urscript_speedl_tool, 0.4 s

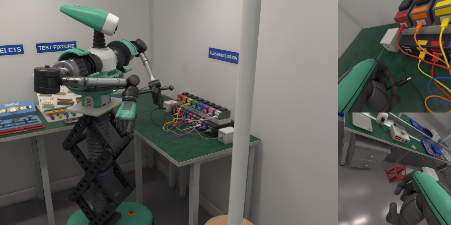R -155 512 1217, 0 100 0, -12 0 -99, 8, tips 17 30 106, 18 64 108, 6 43 74, -10 40 66, -21 39 60. L -54 672 2038, 4 100 1, -11 1 -99, 0, tips 18 -40 106, 19 -55 107, 7 -43 70, -9 -41 62, -21 -40 56. Base. Camera 763, 0 32 95, 100 0 0

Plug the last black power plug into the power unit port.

speedl(in_tool([0.000, 0.000, 0.000, 0.00, 0.00, 0.00]), a=5) # right
rq_move(232) # right
set_thumb([0.000, 0.000, 0.000]) # right
set_index([0.000, 0.000, 0.000]) # right
set_middle([0.000, 0.000, 0.000]) # right
set_ring([0.000, 0.000, 0.000]) # right
set_little([0.000, 0.000, 0.000]) # right
speedl(in_tool([-0.104, -0.183, -0.018, 0.03, 0.02, -0.68]), a=5) # left
rq_move(255) # left
set_thumb([0.000, 0.000, 0.000]) # left
set_index([0.000, 0.000, 0.000]) # left
set_middle([0.000, 0.000, 0.000]) # left
set_ring([0.000, 0.000, 0.000]) # left
set_little([0.000, 0.000, 0.000]) # left
set_base([0.000, 0.000, 0.000])
